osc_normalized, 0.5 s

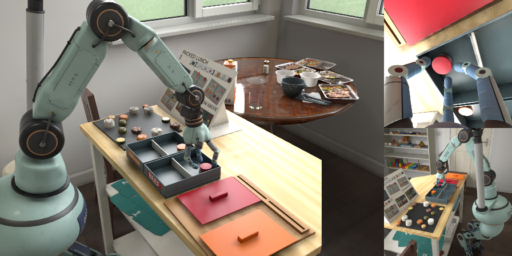R 447 58 52, 15 -6 -99, -82 56 -15, 45, tips 0 -47 147, 19 12 146, -19 12 146. Base. Camera 196 -1033 752, 18 88 -45, 98 -20 0

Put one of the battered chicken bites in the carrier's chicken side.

[-0.238, 0.377, 0.265, 0.032, 0.034, -0.143, 0.36, 0.000, 0.000, 0.000, 0.000, 0.000, 0.000, 0.000, 0.000, 0.000, 0.000, 0.000, 0.000]
